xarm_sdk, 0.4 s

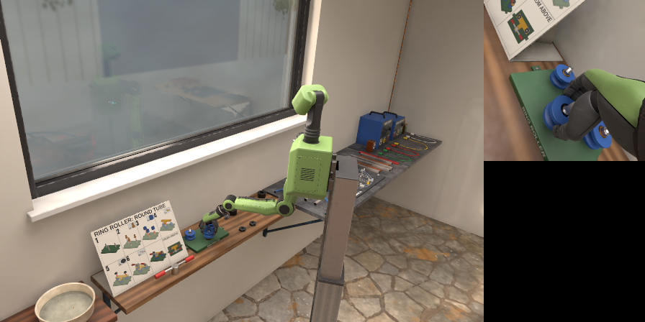R 532 -148 58, 3 -5 -100, 100 9 3, 39, tips 15 19 124, 24 75 125, 6 71 125, -10 43 56. Base. Camera 9 1526 1243, 19 -90 -40, -97 -23 5
arm.set_servo_cartesian([531.6, -147.8, 57.6, 178.5, 3.1, 95.3])
arm.set_gripper_position(345)
arm.move_thumb(14.9, 19.1, 124.2)
arm.move_index(23.8, 74.6, 125.2)
arm.move_middle(6.1, 71.5, 124.8)
arm.move_ring(-9.8, 43.3, 55.5)
base.move(0.0, 0.0, 0.0)

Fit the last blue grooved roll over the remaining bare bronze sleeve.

arm.set_servo_cartesian([532.0, -148.0, 48.5, 178.4, 3.1, 95.3])
arm.set_gripper_position(214)
arm.move_thumb(15.9, 30.0, 122.2)
arm.move_index(22.7, 67.3, 124.0)
arm.move_middle(6.1, 69.1, 124.4)
arm.move_ring(-9.8, 42.8, 55.7)
